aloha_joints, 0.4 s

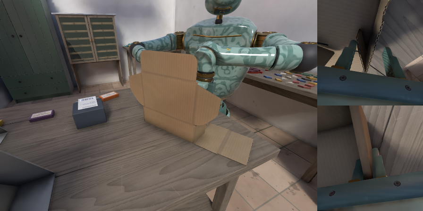R joints 100 29 -95 102 85 -93 108, 604 -105 25, 43 -2 -90, -3 -100 1, 9. L joints 105 25 -89 98 123 -109 16, 531 80 67, 0 -1 -100, -100 3 0, 50. Torso joints 170. Base. Camera 1064 240 365, -72 -50 -48, -57 82 -1
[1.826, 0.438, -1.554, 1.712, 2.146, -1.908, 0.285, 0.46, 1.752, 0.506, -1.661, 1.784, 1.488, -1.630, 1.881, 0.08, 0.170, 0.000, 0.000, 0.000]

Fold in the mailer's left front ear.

[1.828, 0.440, -1.553, 1.699, 2.155, -1.914, 0.273, 0.60, 1.730, 0.507, -1.670, 1.779, 1.446, -1.609, 1.869, 0.00, 0.169, 0.000, 0.000, 0.000]
